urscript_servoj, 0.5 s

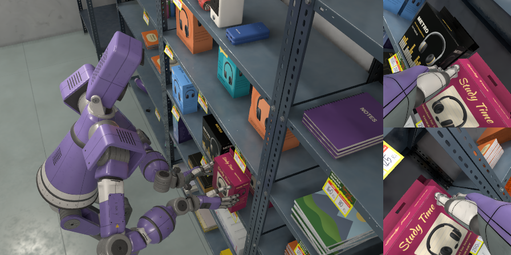R joints -14 56 11 129 -2 -22 146, 444 -287 142, 66 70 -27, 67 -71 -23, 33, tips 68 88 87, 32 131 109, 6 140 114, -21 132 110. L joints 56 -17 -82 84 -42 -93 168, 441 -251 143, 75 -62 -25, -57 -79 23, 33, tips 69 -88 86, 32 -131 108, 6 -140 115, -21 -132 109. Torso joints 434. Base. Camera -29 -1147 1467, 27 65 -71, 92 -39 0
servoj([-0.2505, 0.9836, 0.1963, 2.2505, -0.0282, -0.3825, 2.5554]) # right
rq_move(168) # right
set_thumb([0.068, 0.088, 0.087]) # right
set_index([0.032, 0.131, 0.109]) # right
set_middle([0.006, 0.140, 0.114]) # right
set_ring([-0.021, 0.132, 0.110]) # right
servoj([0.9736, -0.3022, -1.4367, 1.4699, -0.7291, -1.6186, 2.9386]) # left
rq_move(167) # left
set_thumb([0.069, -0.088, 0.086]) # left
set_index([0.032, -0.131, 0.108]) # left
set_middle([0.006, -0.140, 0.115]) # left
set_ring([-0.021, -0.132, 0.109]) # left
set_torso([0.434])
set_base([0.000, 0.000, 0.0000])

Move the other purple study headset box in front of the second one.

servoj([0.0005, 0.9902, 0.0321, 2.0981, -0.0015, -0.4011, 2.5619]) # right
rq_move(207) # right
set_thumb([0.069, 0.087, 0.087]) # right
set_index([0.032, 0.117, 0.117]) # right
set_middle([0.006, 0.141, 0.115]) # right
set_ring([-0.020, 0.122, 0.117]) # right
servoj([1.1188, -0.3319, -1.4295, 1.2711, -0.5714, -1.3898, 3.0080]) # left
rq_move(207) # left
set_index([0.031, -0.117, 0.117]) # left
set_ring([-0.020, -0.122, 0.116]) # left
